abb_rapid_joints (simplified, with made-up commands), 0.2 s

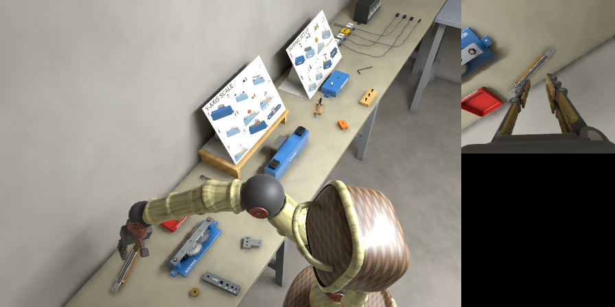R joints -17 23 7 93 0 33 48, 717 215 178, 38 12 -92, 46 83 30, 37. Torso joints 165. Base. Camera -24 606 1472, 38 -55 -75, -86 -50 -7
MoveAbsJ [-17.2,22.7,7.2,92.9,0.5,33.4,48.3], v10, fine, tool0;
g_MoveTo 37.3;
Set_torso [164.8];
Set_base [0.0,0.0,0.0];

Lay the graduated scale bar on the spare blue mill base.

MoveAbsJ [-15.6,30.9,5.6,83.7,0.0,40.1,67.2], v300, fine, tool0;
Set_base [0.0,0.1,0.0];
